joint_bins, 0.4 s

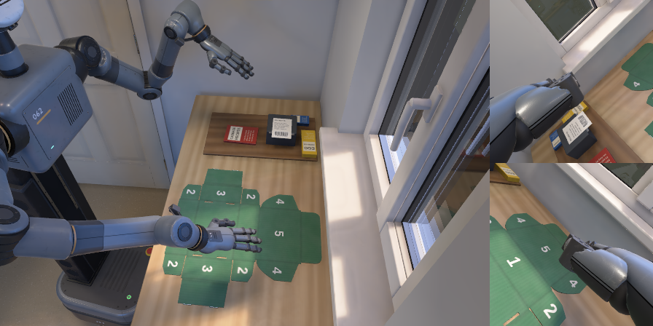R joints 85 65 -112 102 52 -18 58, 631 -153 959, 0 7 -100, 87 48 4, 42, tips 62 91 68, 34 146 93, 6 153 101, -22 144 97. L joints 18 34 19 132 39 -115 14, 482 368 1172, 0 0 -100, -100 0 0, 41, tips 60 -91 68, 33 -143 97, 6 -153 102, -22 -144 97. Torso joints 739. Base. Camera 818 -641 1896, -16 65 -74, 97 24 0

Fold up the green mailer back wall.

129 128 126 127 137 123 131 113 129 128 128 128 128 128 128 128 128 128 128 128 128 128 128 128 128 128 128 107 131 128 128 128 128 128 128 128 128 128 128 128 128 128 128 128
